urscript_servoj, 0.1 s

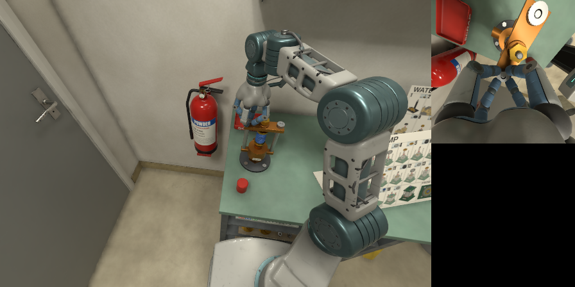R joints 37 -69 20 79 -1 80 -126, 541 120 1065, 0 0 -100, -93 36 0, 20, tips 0 -19 157, 20 0 157, 0 20 157, -19 0 157. Torso joints 593. Base. Camera 16 173 1559, 62 8 -78, 13 -99 0
servoj([0.6490, -1.2095, 0.3536, 1.3836, -0.0131, 1.4039, -2.1997])
rq_move(223)
set_thumb([0.000, -0.019, 0.157])
set_index([0.020, 0.000, 0.157])
set_middle([0.000, 0.020, 0.157])
set_ring([-0.019, 0.000, 0.157])
set_torso([0.593])
set_base([0.000, 0.000, 0.0000])

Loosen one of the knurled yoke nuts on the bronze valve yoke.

servoj([0.6321, -1.1904, 0.3417, 1.3873, -0.0120, 1.4117, -2.0196])
rq_move(216)
set_thumb([0.000, -0.022, 0.157])
set_index([0.023, 0.000, 0.157])
set_middle([0.000, 0.023, 0.157])
set_ring([-0.022, 0.000, 0.157])
set_base([0.000, 0.000, -0.0004])
